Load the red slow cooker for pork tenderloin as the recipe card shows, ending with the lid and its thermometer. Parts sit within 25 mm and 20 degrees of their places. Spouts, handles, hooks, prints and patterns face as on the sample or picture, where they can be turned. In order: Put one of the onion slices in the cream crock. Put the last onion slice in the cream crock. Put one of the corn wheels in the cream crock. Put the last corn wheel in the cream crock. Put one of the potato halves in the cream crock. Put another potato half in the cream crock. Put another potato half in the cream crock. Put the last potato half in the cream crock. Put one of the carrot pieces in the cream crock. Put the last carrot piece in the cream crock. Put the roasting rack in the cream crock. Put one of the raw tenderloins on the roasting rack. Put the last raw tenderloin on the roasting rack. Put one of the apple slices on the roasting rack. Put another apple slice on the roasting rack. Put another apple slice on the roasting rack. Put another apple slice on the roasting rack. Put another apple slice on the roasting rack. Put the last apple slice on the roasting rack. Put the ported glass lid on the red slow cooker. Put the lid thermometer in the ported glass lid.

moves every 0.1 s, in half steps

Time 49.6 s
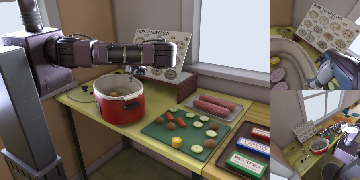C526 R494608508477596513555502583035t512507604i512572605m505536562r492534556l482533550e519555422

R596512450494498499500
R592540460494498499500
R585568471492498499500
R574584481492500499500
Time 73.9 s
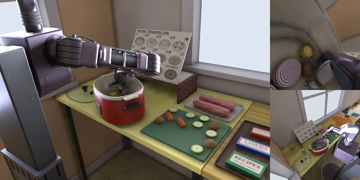C526 R471640533525596513456500590037t513506605i513573605m505537562r492534555l482533550e510574458

R536408449
R543410440498500500500
R550414433
R556420430
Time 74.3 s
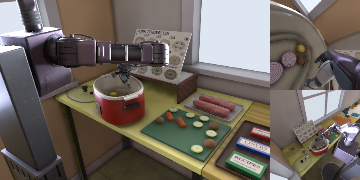C526 R480622522525596512456500590037t513506605i513573605m505537562r492534556l482533550e517560445

R564432429496498502500
R574442428
R584458429494496503500
R590474428494494503500
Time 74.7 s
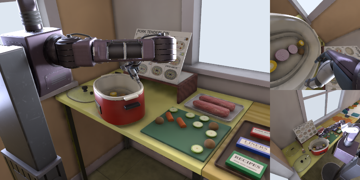C526 R494611508523597511455501589037t513506605i513573605m505537562r492534556l482533550e520551424

R590494428493494505500
R588514426493494505500
R577540426493494505500
R563562428493492505500
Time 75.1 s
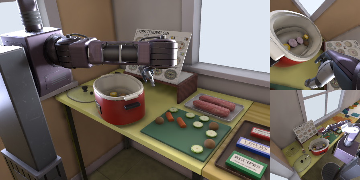C526 R511613494519598507451503587037t513506605i513573605m505537562r492534556l482533550e517550408

R542582432492494503500
R527592440492494503500
R515600446492494503500e500514498
R510598452494494503500
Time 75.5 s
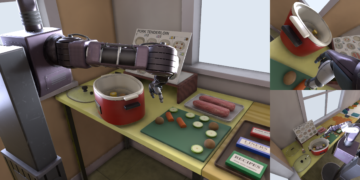C526 R518630481516599503447506585037t513506605i513573605m505537562r492534556l482533550e516554404

R508578467496496500500
R504554481
R499528494
R498514498
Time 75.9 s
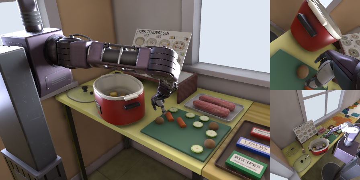C526 R520642476516599502446507584037t513506605i513573605m505537562r492534556l482533550e516557406

hold
hold
R496500500
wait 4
R498498502
hold
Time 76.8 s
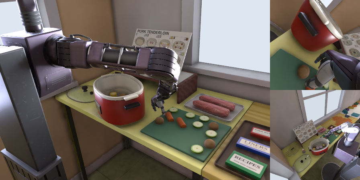C526 R519643476516599502446507584037t513506605i513573605m505537562r492534556l482533550e516557406

hold
hold
R496518500
R496536502
R498546502
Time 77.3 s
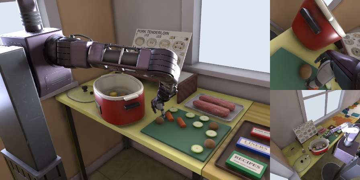C526 R519647476516599502446507584037t513506605i513573605m505537562r492534556l482533550e516559408

R498542502t500502500i500497500
R498536500500500500500t500503500i500496500
R498530500t500502500i500498500
R498520500t500503500i500497500
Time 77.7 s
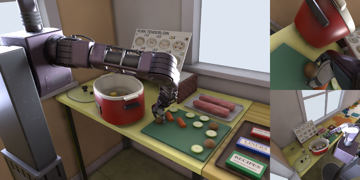C526 R520655476515599502446507584033t513508605i513570605m505537562r492534556l482533550e517563411

Rt500499500i500500499
Rt500500499i500501500
Rt500504500i500495500
hold
Rt500505500
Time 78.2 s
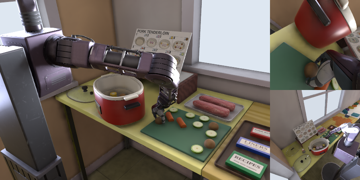C526 R519655477515599502446507584028t513511605i512567605m505537562r492534556l482533550e517563412

Rt500504500i500495500
Rt500501500i501498500
Rt500506499i501493499m500500499r500500499l501500499
Rt500510499i501489499m500500497r500500497l501500498
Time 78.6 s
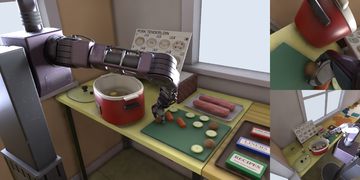C526 R519655477515599502446507584026t513512605i513566605m505537562r492534555l482533550e517563412

Rt500512498i501488498
Rt501512498i502487498m500500497l501500498
Rt501513498i502487498m500500497r500500498l501500498
Rt501512498r500500498
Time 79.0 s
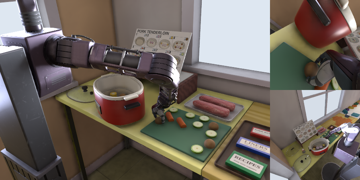C526 R520655477516599502446507584025t513513604i513565605m505537558r492534552l483533547e517563412

Ri501487498m500500497r500500498l500500498
hold
Rm500500498r500500498l500500498
R496488502m500500498r500500498
R497466504
